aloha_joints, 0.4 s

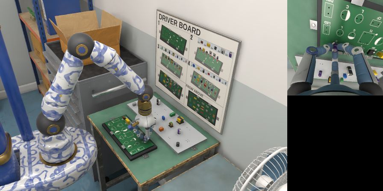R joints -3 22 -12 119 8 39 -97, 451 -43 36, 1 1 -100, 13 99 1, 12, tips 0 -14 146, 12 7 146, -12 6 147. Torso joints 469. Base. Camera 92 -901 879, 32 77 -55, 92 -38 -1
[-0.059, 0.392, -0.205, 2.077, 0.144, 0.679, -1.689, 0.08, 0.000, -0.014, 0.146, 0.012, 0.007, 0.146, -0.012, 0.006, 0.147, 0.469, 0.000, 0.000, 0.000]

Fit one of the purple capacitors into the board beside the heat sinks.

[-0.057, 0.397, -0.204, 2.079, 0.145, 0.673, -1.690, 0.11, 0.000, -0.016, 0.147, 0.014, 0.008, 0.146, -0.013, 0.007, 0.147, 0.469, 0.000, 0.000, 0.000]
